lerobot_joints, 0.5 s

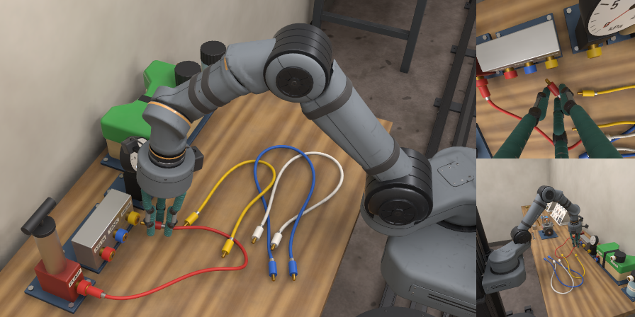R joints -47 36 33 99 -9 47 150, 578 208 55, 13 6 -99, 46 -89 1, 23. Torso joints 676. Base. Camera 163 832 989, 26 -65 -71, -92 -38 1
{"j1.pos": -47.4, "j2.pos": 35.9, "j3.pos": 32.6, "j4.pos": 99.1, "j5.pos": -9.5, "j6.pos": 46.9, "j7.pos": 150.0, "grip.pos": 18, "t1.pos": 676.0, "forward.pos": 0.0, "left.pos": 0.0, "turn_left.pos": 0.0}

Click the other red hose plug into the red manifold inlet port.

{"j1.pos": -51.9, "j2.pos": 35.0, "j3.pos": 33.1, "j4.pos": 95.5, "j5.pos": -2.4, "j6.pos": 50.6, "j7.pos": 164.4, "grip.pos": 10, "t1.pos": 676.0, "forward.pos": 0.0, "left.pos": 0.0, "turn_left.pos": 0.0}
